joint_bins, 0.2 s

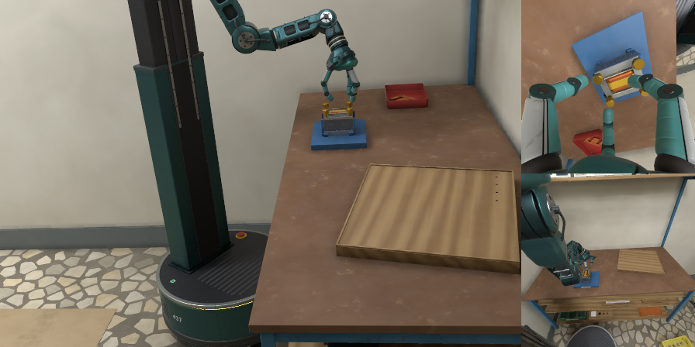R joints -44 16 86 -36 -82 -118, 431 249 156, 1 0 -100, -95 32 -1, 69, tips 0 -43 152, 37 21 152, -37 21 152. Torso joints 810. Base. Camera 1497 -1322 774, -62 66 -42, 76 65 -10

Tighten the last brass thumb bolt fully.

118 119 161 125 104 119 128 128 128 128 128 128 128 128 128 128 128 128 128 128
